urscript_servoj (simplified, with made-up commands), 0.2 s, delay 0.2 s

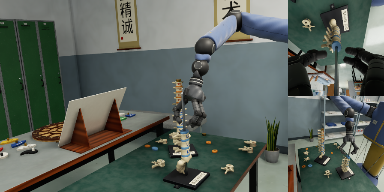R joints 109 21 -109 122 -48 -2 28, 621 146 254, 11 42 -90, -95 31 2, 47, tips 0 -36 159, 15 34 161, -15 33 160. Torso joints 645. Base. Camera 55 1116 596, 62 -77 -18, -79 -61 -7
servoj([1.8977, 0.3746, -1.8962, 2.1231, -0.8363, -0.0402, 0.4920])
rq_move(177)
set_thumb([0.000, -0.036, 0.159])
set_index([0.015, 0.034, 0.161])
set_middle([-0.015, 0.033, 0.160])
set_torso([0.645])
set_base([0.000, 0.000, 0.0000])

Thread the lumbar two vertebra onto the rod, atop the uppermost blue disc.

servoj([2.0194, 0.4226, -1.8656, 2.0835, -0.8979, 0.2117, 0.3256])
rq_move(174)
set_thumb([0.000, -0.037, 0.159])
set_index([0.015, 0.035, 0.160])
set_middle([-0.015, 0.034, 0.160])
